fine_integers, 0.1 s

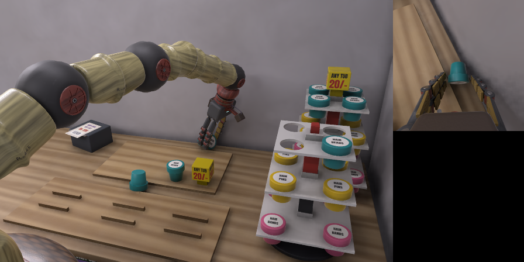R 898 -12 47, 13 35 -93, 96 -26 3, 68. Base. Camera -122 -487 618, 80 42 -43, 45 -89 -4
89831,-1244,4662,-22948,-17670,-4771,6801,0,0,0

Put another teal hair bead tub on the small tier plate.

89911,-1094,4413,-22951,-17676,-4801,6801,20,22,1
